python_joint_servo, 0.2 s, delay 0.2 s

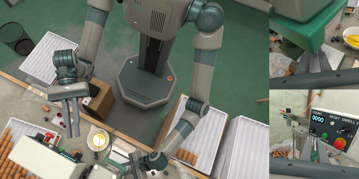R joints 46 1 -14 122 -153 83 3, 714 -21 499, 81 56 -18, 57 -82 0, 14. L joints 36 21 -26 74 -116 54 140, 794 137 72, 52 -62 -59, -76 -65 0, 24. Torso joints 746. Base. Camera 699 189 1136, -31 -14 -94, -42 91 1
right.servo_j([0.794, 0.025, -0.240, 2.123, -2.665, 1.446, 0.055])
right.gripper.move(0.014)
left.servo_j([0.620, 0.370, -0.460, 1.290, -2.029, 0.948, 2.441])
left.gripper.move(0.024)
torso.move(0.746)
base.move(0.000, 0.000, 0.000)

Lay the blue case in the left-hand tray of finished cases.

right.servo_j([0.745, 0.033, -0.246, 2.143, -2.670, 1.418, 0.045])
left.servo_j([0.612, 0.384, -0.455, 1.317, -2.026, 0.959, 2.454])
left.gripper.move(0.017)
